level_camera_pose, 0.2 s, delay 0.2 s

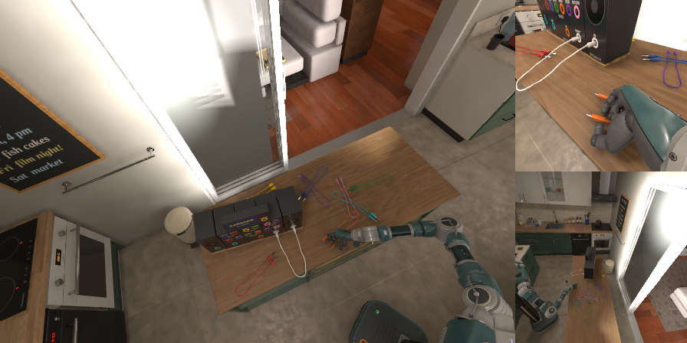R 226 1357 333, -40 83 -39, -69 0 72, 11, tips 17 27 105, 18 63 106, 6 43 73, -10 40 65, -21 39 59. Base. Camera 2213, -12 84 53, 99 14 0
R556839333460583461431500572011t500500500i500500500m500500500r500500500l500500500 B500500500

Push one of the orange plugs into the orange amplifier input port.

R556840333460583461430500572012t500500501i499503501m500500501r500500501l500500501
